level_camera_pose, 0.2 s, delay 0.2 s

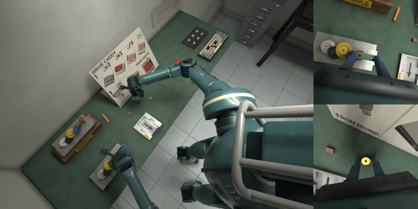R -135 938 449, 1 100 0, 2 0 100, 35. L -223 871 105, -36 89 28, 60 -1 80, 53. Base. Camera 961, -2 91 41, 100 2 0
R466734362501600500502500600035 L444718276464589528560499580053 B500500500

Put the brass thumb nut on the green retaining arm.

R466736362501600500502500600035 L444720276464589528560500580042
